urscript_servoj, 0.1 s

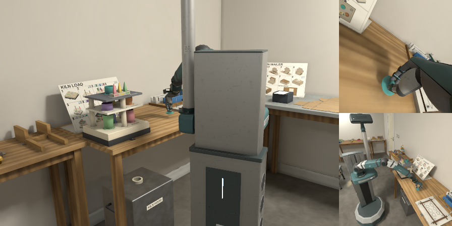R joints -49 67 56 19 0, 546 582 855, 0 0 -100, 66 76 0, 6, tips 15 33 124, 21 56 126, 4 53 125. Torso joints 650. Base. Camera -1115 -292 1326, 86 45 -25, 46 -89 -3
servoj([-0.8553, 1.1753, 0.9860, 0.3305, -0.0006])
rq_move(239)
set_thumb([0.015, 0.033, 0.124])
set_index([0.021, 0.056, 0.126])
set_middle([0.004, 0.053, 0.125])
set_torso([0.650])
set_base([0.000, 0.000, 0.0000])

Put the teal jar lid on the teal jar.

servoj([-0.8855, 1.0357, 1.1415, 0.3151, 0.0026])
rq_move(255)
set_thumb([0.016, 0.041, 0.122])
set_index([0.020, 0.050, 0.124])
set_middle([0.004, 0.052, 0.125])
